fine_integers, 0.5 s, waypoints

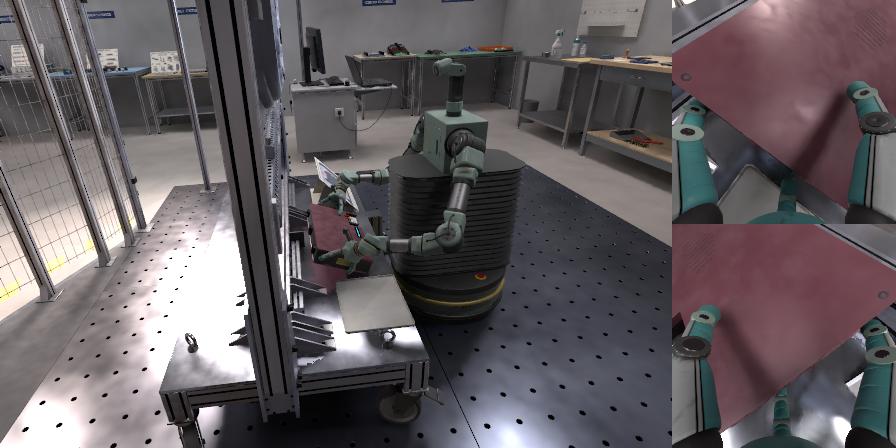R 549 -221 425, 46 69 -56, 56 -72 -41, 142, tips 0 -82 147, 67 61 142, -67 33 149. L 552 187 425, 46 -69 -56, -56 -72 41, 142, tips 0 82 146, 64 -63 142, -72 -33 148. Base. Camera 701 1651 1306, -9 -89 -44, -99 12 -4
54907,-22134,42487,-22636,-5265,-9045,14210,0,-8249,14663,6744,6079,14155,-6658,3250,14872,55182,18670,42460,22655,-5301,9002,14210,0,8165,14634,6412,-6323,14166,-7192,-3254,14754,0,0,0

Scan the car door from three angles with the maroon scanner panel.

55815,-20667,40829,-24217,-5291,-3556,12586,0,-8200,14626,6172,1435,15118,-5388,2003,15197,55914,17146,40751,24284,-5365,3374,12858,0,8155,14674,6568,-966,14956,-6445,-2386,15038,42,1,0
